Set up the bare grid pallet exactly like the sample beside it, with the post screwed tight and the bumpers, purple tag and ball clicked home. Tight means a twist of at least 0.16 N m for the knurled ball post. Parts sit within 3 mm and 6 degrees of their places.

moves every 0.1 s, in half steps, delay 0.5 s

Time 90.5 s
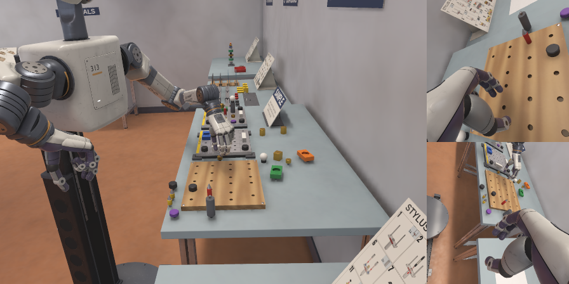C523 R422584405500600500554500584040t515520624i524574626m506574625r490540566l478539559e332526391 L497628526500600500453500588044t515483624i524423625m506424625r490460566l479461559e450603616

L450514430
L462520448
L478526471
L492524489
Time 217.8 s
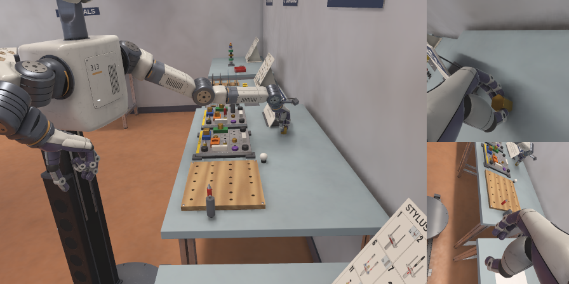C523 R422584405500600500554500584040t515520624i524574626m506574625r490540566l478539559e332526391 L580645627500600501445501416022t515470624i523433625m506433624r490460560l479461555e485585591

L473436487500516500500t502480493i498512497m500510496
L451440475500528500500t502477492i498514496m500512496r499498499l500499499
L433452466498536500500t502474490i498515495m500513495
L419466458498540500500t503473489i498516495m500514495
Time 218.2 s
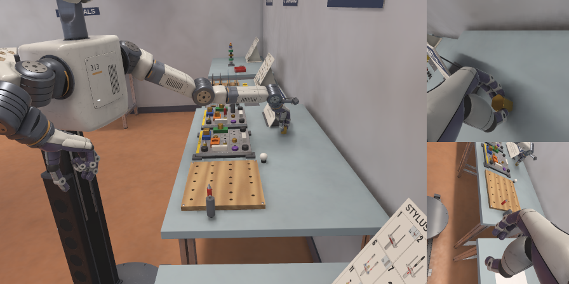C523 R422584405500600500554500584040t515520624i524574626m506574625r490540566l478539559e332526391 L580643627500600501445501416023t515470624i524433625m506432625r491459557l479460552e484586591

L410476455498542500500
L402482453500542500500
L396484452500542502500
L391488451498540502500e404532542
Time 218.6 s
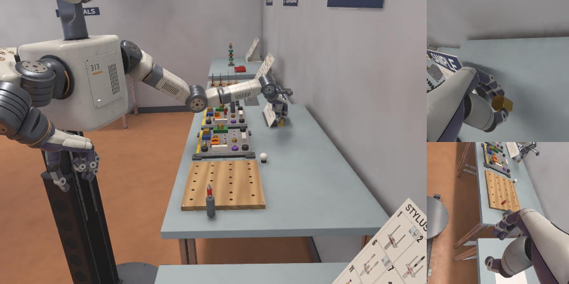C523 R422584405500600501554500584040t515520624i524574626m506574625r490540566l478539559e332526391 L571632622500600501432501427022t515470624i523433625m506433625r490457556l478458551e472598597

L389490451498536502500e403524538
L392494453498534502500
L394496454498534500500
L390500453498532500500
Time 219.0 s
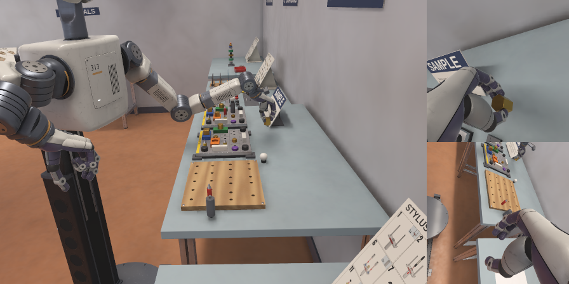C523 R422584405500600501554500584040t515520624i524574626m506574625r490540566l478539559e332526391 L552628612501600501414501449022t515470623i523433625m507433625r490457556l478458551e453608605

L388500454498530502500
L388502454498530502500
L390506455498528502500
L399512458498526500500
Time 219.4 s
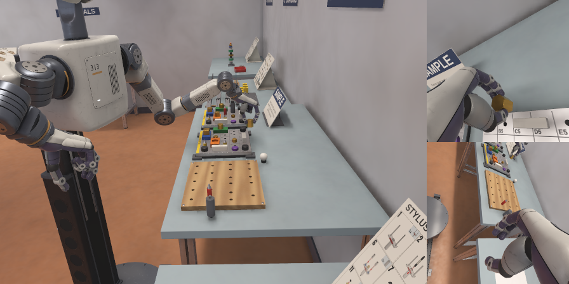C523 R422584405500600501554500584040t515520624i524574626m506574625r490540566l478539559e332526391 L531626602501600501404501472022t515470623i523433625m507432625r490457556l478458551e433613611

L414516463498522500500
L438522475500514500500
L469530487
L491528498
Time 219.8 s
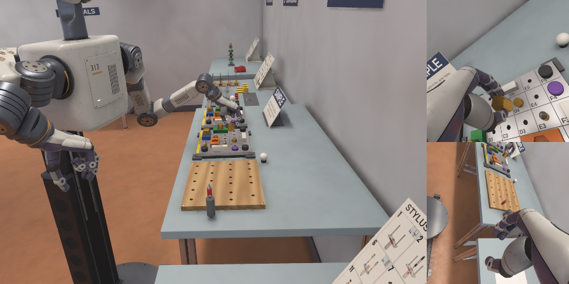C523 R422584405500600501554500584040t515520624i524574626m506574625r490540566l478539559e332526391 L508627593501600500400501492022t515470623i523433625m507432625r490457556l478458551e412614613

L502516502498500502500
hold
L500498500
hold
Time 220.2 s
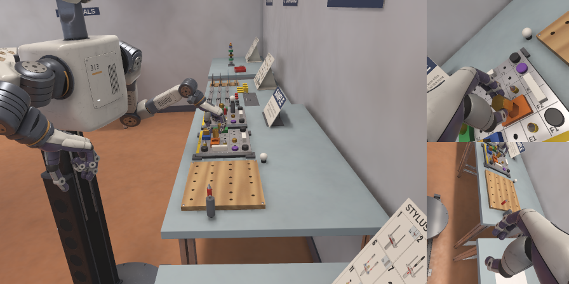C523 R422584405500600501554500584040t515520624i524574626m506574625r490540566l478539559e332526391 L495631587501600500400501503022t515470623i523433625m507432625r490457556l478458551e397612611

hold
hold
L500500500502498498500
L498504502502492498500
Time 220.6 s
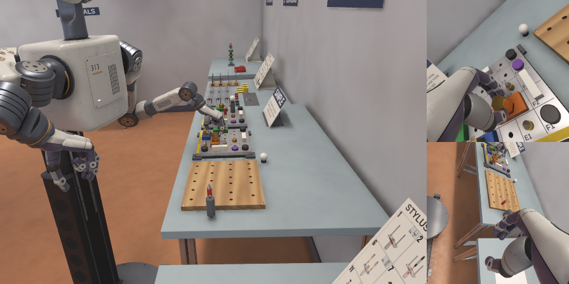C523 R422584405500600500554500584040t515520624i524574626m506574625r490540566l478539559e332526391 L495633587500600499400500503022t515470623i523433625m507432625r490457556l478458551e396612611

L496504503502490498500
L498504500
hold
L500502500
L500502500
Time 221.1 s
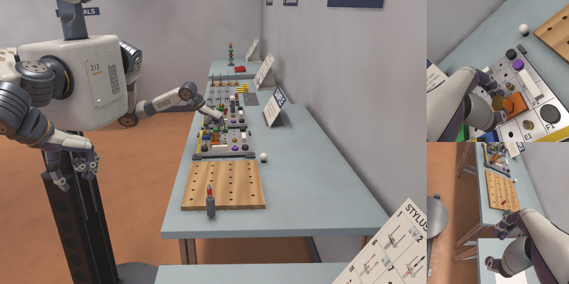C523 R422584405500600500554500584040t515520624i524574626m506574625r490540566l478539559e332526391 L495633587501600500400501502022t515470623i523433625m507432625r490457556l478458551e395613609

hold
L500502500
L500502500
hold
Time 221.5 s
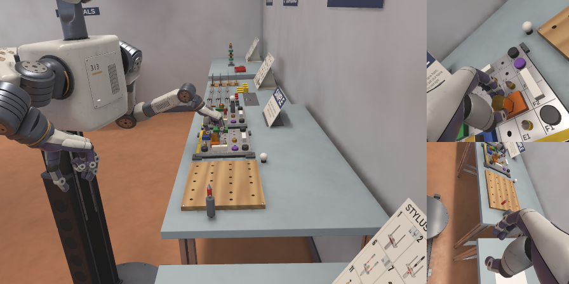C523 R422584405500600500554500584040t515520624i524574626m506574625r490540566l478539559e332526391 L495634587502600501400502498022t515470623i523433625m507432625r490457556l478458551e395613608

L500502500
L500504500t504473489i498515496
L498508500
L498510500
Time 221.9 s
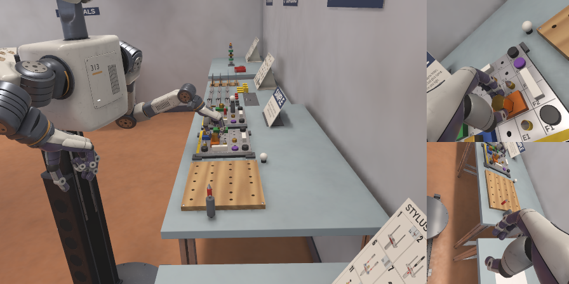C523 R422584405500600500554500584040t515520624i524574626m506574625r490540566l478539559e332526391 L495635588502600501400502498022t515470623i523433625m507432625r490457556l478458551e394613608

hold
L500502500
hold
hold
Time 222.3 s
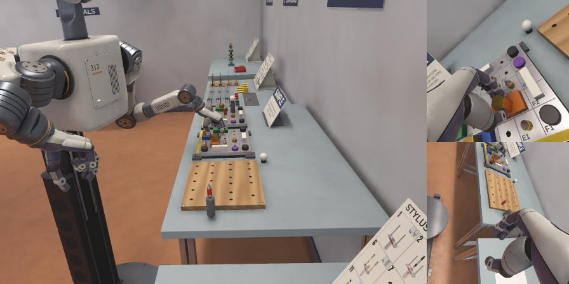C523 R422584405500600500554500584040t515520624i524574626m506574625r490540566l478539559e332526391 L495636588501600501400501498022t515470623i523433625m507432625r490457556l478458551e394613608

Lt502482494i499510497m499509496
Lt501496499i500502499m500502499
Lt500501500i500498500m500499500
Lt500503500i500496500m500496500
Lt500506500i500495500m500494500r500500501l500500501
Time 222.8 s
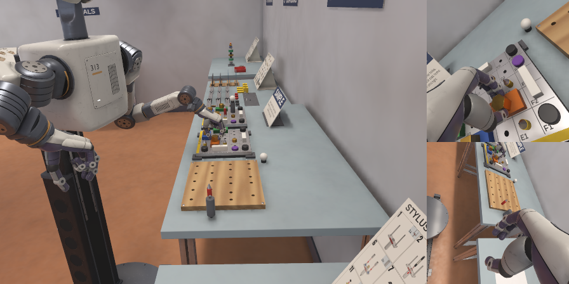C523 R422584405500600500554500584040t515520624i524574626m506574625r490540566l478539559e332526391 L495637588502600501400502498022t516470624i523433626m507433625r490457556l478458551e393613607

Lt500507500r500500503l500502504
Lm500499500r500501503l500501503
L500488500t500502500i500501500r500502506l501502505
L500470500i500501500r500501504l501500503
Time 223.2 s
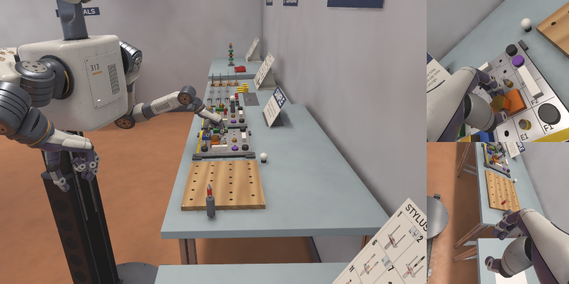C523 R422584405500600500554500584040t515520624i524574626m506574625r490540566l478539559e332526391 L495637588502600501400502498027t515473624i524431625m507430625r490457556l478458551e393613607

L503456483500502500500t500500501r500500504l500500503
L510454453500508500500r500500502l500500502
L516460424500512500500t500502500i500497500m500498500r500500502
L519470405500516502500r500500502l501500501
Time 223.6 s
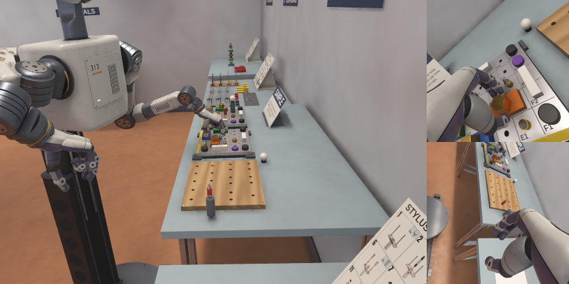C523 R422584405500600500554500584040t515520624i524574626m506574625r490540566l478539559e332526391 L495636588502600501400502498037t515479624i524427625m507427625r490459560l478460555e394613608

L521478392500518502500i500498500l501500501
L519484391500518500500r500501501
L516486389500518500500
L512488388500518500500
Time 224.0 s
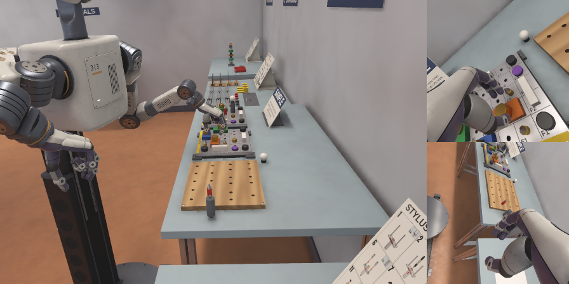C523 R422584405500600500554500584040t515520624i524574626m506574625r490540566l478539559e332526391 L496628580502600501400502503038t515479625i524427625m507427625r490459564l478460558e402615608

L510490388500520500500
L508492387498520500500
L506492389498520502500
L504494389498520502500
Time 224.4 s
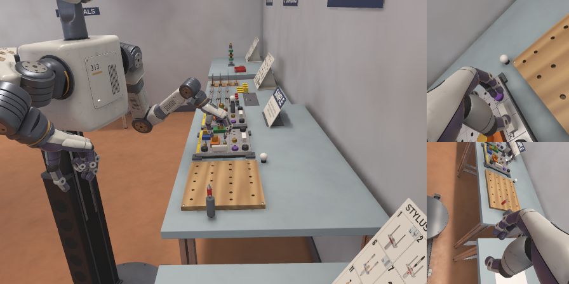C523 R422584405500600500554500584040t515520624i524574626m506574625r490540566l478539559e332526391 L501624558501600501401501515041t515481624i524425625m507425625r490460566l479461559e419619602

L500496388500520500500
L497496387500520500500
L494494389498522500500e546494441
L492496388498522500500e557486455
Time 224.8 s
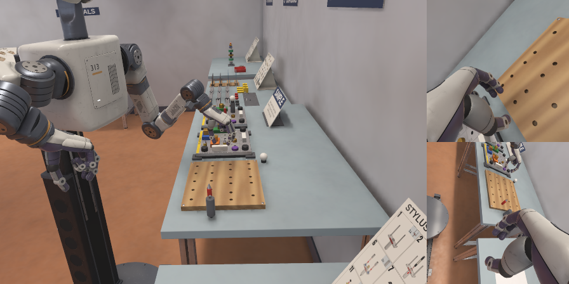C523 R422584405500600500554500584040t515520624i524574626m506574625r490540566l478539559e332526391 L503622535501600501404501528041t515481624i524425625m507425625r490460566l479461559e432622589

L488498390498522500500e568476471
L486500391498522500500e574468472
L482500391498522500500e569466467
L476502391498522500500e568462463
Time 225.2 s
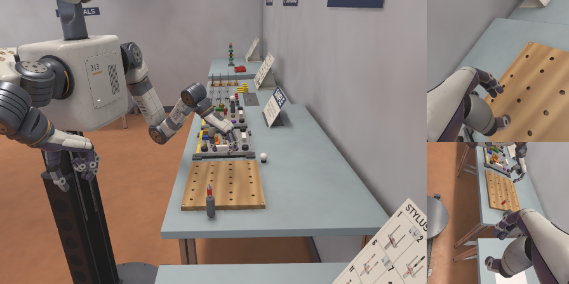C523 R422584405500600500554500584040t515520624i524574626m506574625r490540566l478539559e332526391 L503621512501600501409500542041t515481624i524425625m507425625r490460566l479461559e442622575

L471502389498522500500e570454461
L471506396498522502500e556458453
L470510402498520502500e528474444
L470514414498518500500
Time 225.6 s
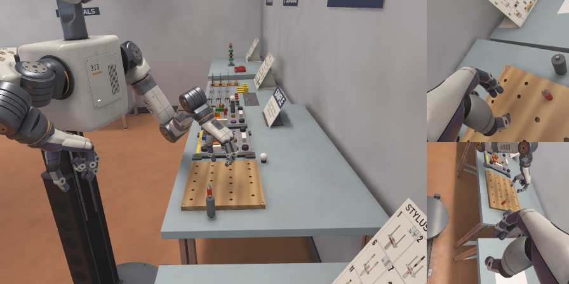C523 R422584405500600500554500584040t515520624i524574626m506574625r490540566l478539559e332526391 L500621489501600501417500556041t515481624i524425625m507425625r490460566l479461559e457617569

L477518439498514500500
L486524468498508500500
L496522489498504500500
hold
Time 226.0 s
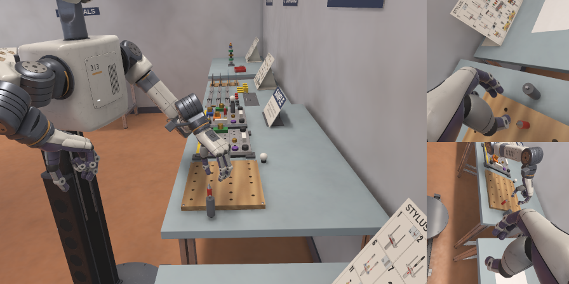C523 R422584405500600500554500584040t515520624i524574626m506574625r490540566l478539559e332526391 L495622468500600501426499568041t515481624i524425625m507425625r490460566l479461559e468609559

L500504500
hold
hold
L500524500
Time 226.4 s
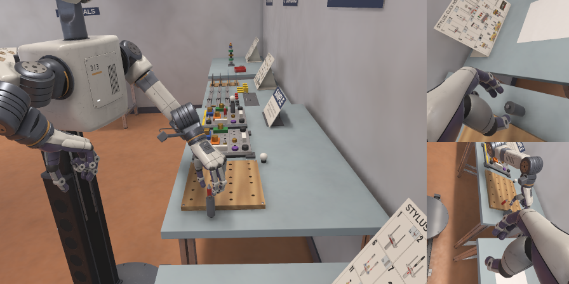C523 R422584405500600501554500584040t515520624i524574626m506574625r490540566l478539559e332526391 L492626459500600501431500572041t515481624i524425625m507425625r490460566l479461559e467609553

L500548502500498502500t500496500i500504500m500504500
L501556504t500493499i500504499m499503499
L500542500498500500500t500497500i500503500m500503500
L500524500t500492498i500505499m500504499r500500499l500500499
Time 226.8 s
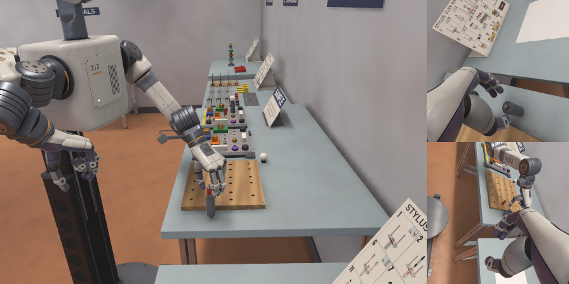C523 R422584405500600501554500584040t515520624i524574626m506574625r490540566l478539559e332526391 L492627459500600500431500573041t515481624i524425625m507425625r490460566l479461559e466609554

Lt500501501i500500501m500501501r500500501l500501500
Lt500493499i499503499m500503499r500500499l500500499
Lt500500501i500503500m500503501r500500501l500500501
Lt500496501i500506501m500505501
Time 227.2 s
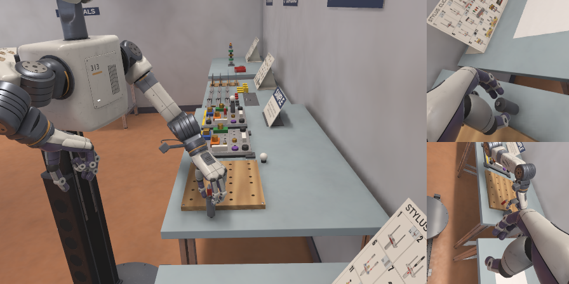C523 R422584405500600500554500584040t515520624i524574626m506574625r490540566l478539559e332526391 L492636459499600500431499572032t515476624i524429625m506428624r490460566l479461559e463612556

Lt500493498i500504499m500504499r500500499l501500500
Lt502480493i499510497m499509496r500500497l501500497
Lt503472488i498513495m499513494
Lt503474490r500500497l501500497
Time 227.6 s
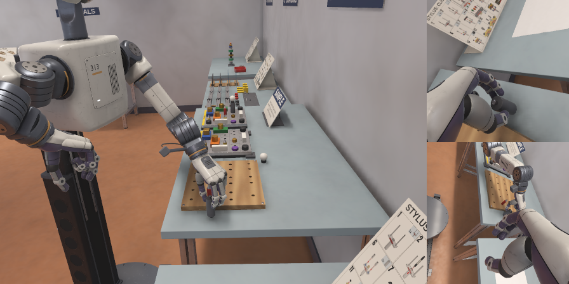C523 R422584405500600500554500584040t515520624i524574626m506574625r490540566l478539559e332526391 L492637459500600500431500572024t515471623i523433625m506432624r490460565l478461559e463612556

L500500500i498515495m500514494r500500497l501500498
Lr500500497l501500498
Lt503474490m500513495r500500497l500500498
Li498514496l500500498
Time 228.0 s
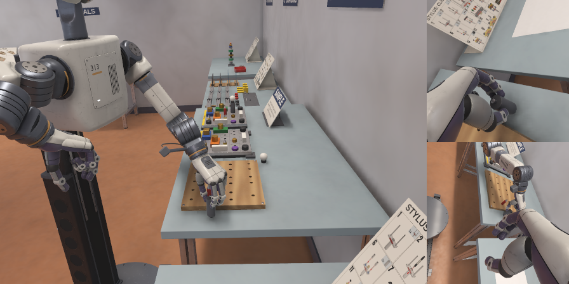C523 R422584405500600500554500584040t515520624i524574626m506574625r490540566l478539559e332526391 L492637459500600500431500572019t515468623i524435625m506434624r490460564l479461557e463612556

L500488500r500499497l500500498
L500468500
L500442498
L500418498i497514495r500499499l500499499
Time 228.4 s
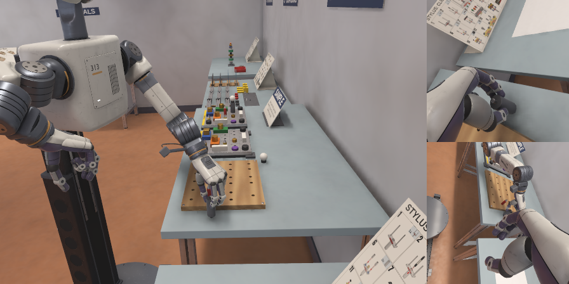C523 R422584405500600500554500584040t515520624i524574626m506574625r490540566l478539559e332526391 L492637459500600500431500572019t515469623i524436625m506435624r490460560l479461554e463612556

L503414516500496500500
L508426545502486500500e527482513
L514452579502478502500r499499499l500499499e540476552
L520472600500472500500e548470583
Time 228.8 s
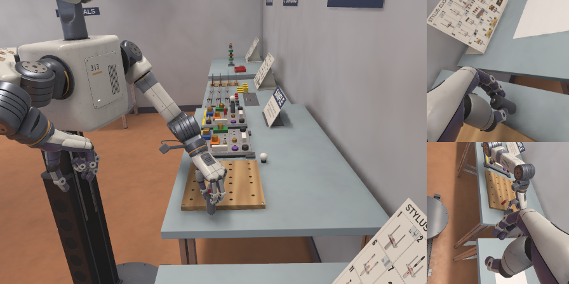C523 R422584405500600500554500584040t515520624i524574626m506574625r490540566l478539559e332526391 L492631459500600500431500572018t515468623i524436625m506435625r490459558l479461552e464611555

L523488614500468500500e530480596
L521494616502466500500e504494589
L521498614502466502500e487502586
L521500614502466502500e483502586
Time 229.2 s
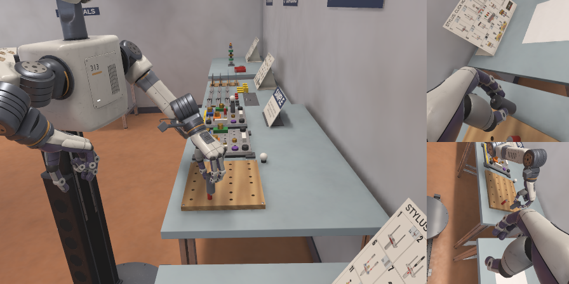C523 R422585405500600501554499584040t515520624i524574626m506574625r490540566l478539559e332526391 L493617467500600500425500566019t515468623i523436625m506435625r490459557l478459551e470606557

L521500616502466500500
L521502616502466500500
L523502616500466500500
L523502614500468500500
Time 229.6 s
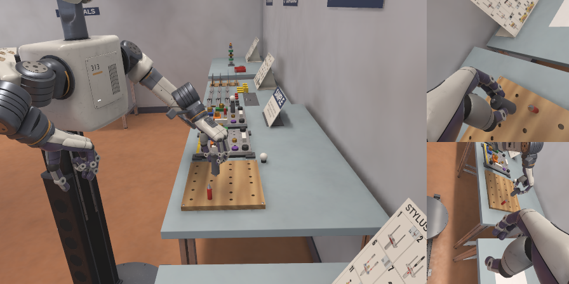C523 R422584405500600501554499584040t515520624i524574626m506574625r490540566l478539559e332526391 L497615490500600500412500548019t515468623i523436625m506435625r490458556l478459551e472604576

L521502612502468500500
L521502614502466500500e467474587
L521504616502466500500e463466588
L521504614502466500500e461462586
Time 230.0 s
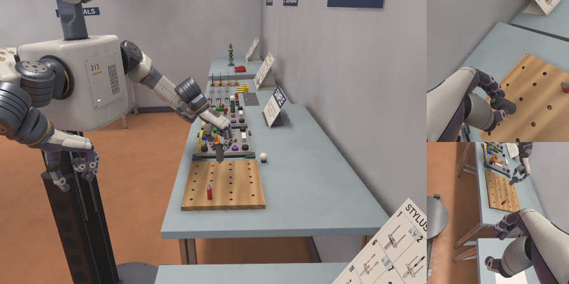C523 R422584405500600501554499584040t515520624i524574626m506574625r490540566l478539559e332526391 L501615514500600500403500525019t515468623i523436625m506435625r490458556l478459551e467604594

L521506614502468500500
L521506612502468500500
L521506612500466500500
L521506614500466498500
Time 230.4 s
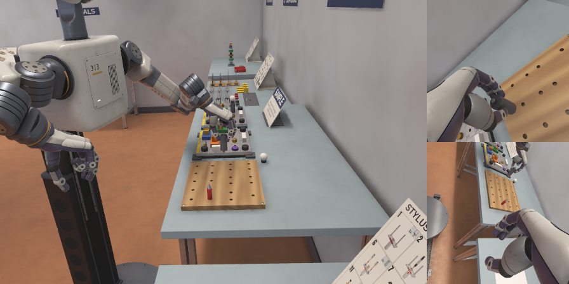C523 R422584405500600501554499584040t515520624i524574626m506574625r490540566l478539559e332526391 L505615537500600500400500502019t515468623i523436625m506435625r490458556l478459551e459599612

L523506614502466498500
L523508614502466500500
L523510614500466500500
L521512612500468500500e454462535
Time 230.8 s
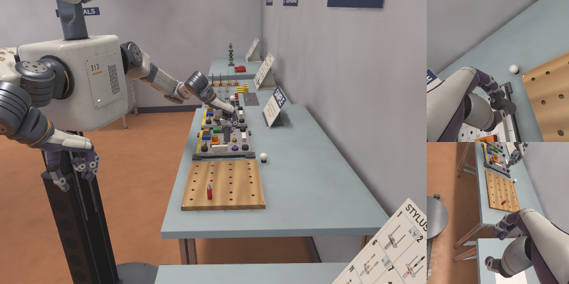C523 R422584405500600501554499584040t515520624i524574626m506574625r490540566l478539559e332526391 L509617560500600500402500479019t515468623i523436625m506435625r490458556l478459551e450590628

L521514612502468498500
L519516612502468498500
L519522604502470500500
L516530587500474500500
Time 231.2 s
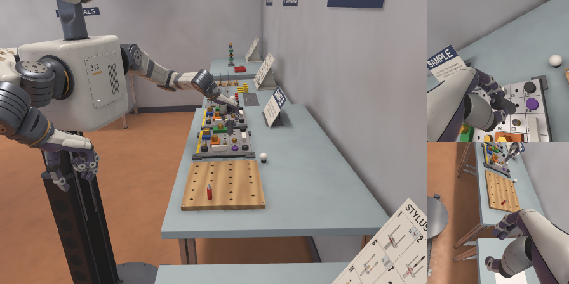C523 R422584405500600501554499584040t515520624i524574626m506574625r490540566l478539559e332526391 L513619583501600500410501456019t515468623i523436625m506435625r490458556l478459551e440578639

L511534559500482500500
L505536528e492508499
L501526506
L500512498
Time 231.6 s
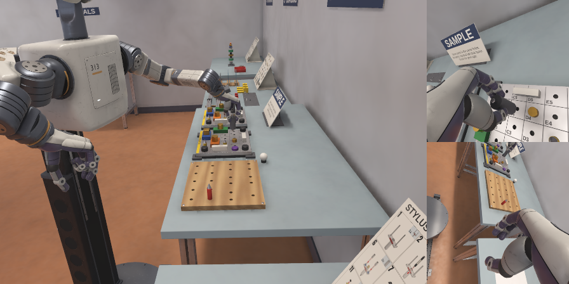C523 R422584405500600501554499584040t515520624i524574626m506574625r490540566l478539559e332526391 L517622606501600501422501438019t515468623i523436625m506435625r490458556l478459551e431576643

hold
hold
hold
L498502498502500498500
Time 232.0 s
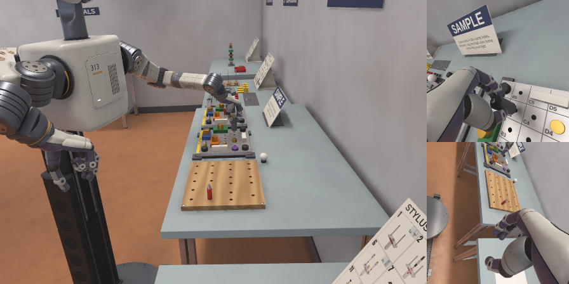C523 R422584405500600500554500584040t515520624i524574626m506574625r490540566l478539559e332526391 L518629614501600501427501432019t515468623i523436625m506435625r490458556l478459551e429578643

L498504498
L498508498502500498500
L498510498502500498500
L498512500
L500510500
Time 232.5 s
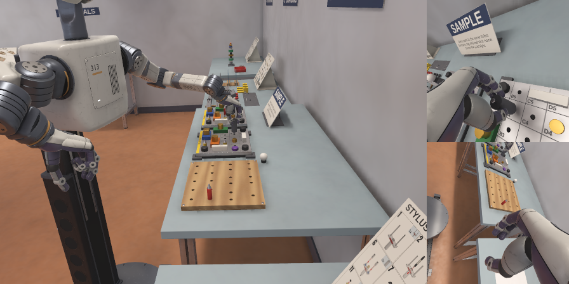C523 R422584405500600500554500584040t515520624i524574626m506574625r490540566l478539559e332526391 L518629614502600501427502432019t515468623i523436625m506435625r490458556l478459551e429578642

L500510500
L500508500
hold
hold
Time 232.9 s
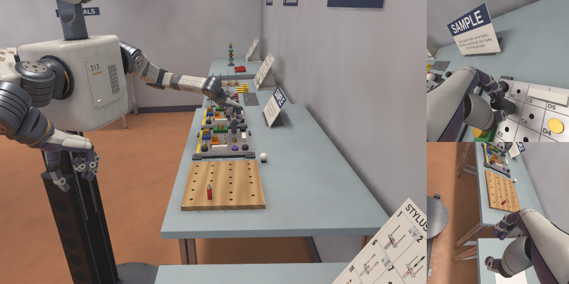C523 R422584405500600500554500584040t515520624i524574626m506574625r490540566l478539559e332526391 L518631614503600502427504432019t515468623i523436625m506435625r490458556l478459551e428579642

hold
L500502500500506500500t504471488i498516494m499515494r500499499l500499500
L500502500500516500500t504469486i498517493m499516493
L500502500500538500500t504468486
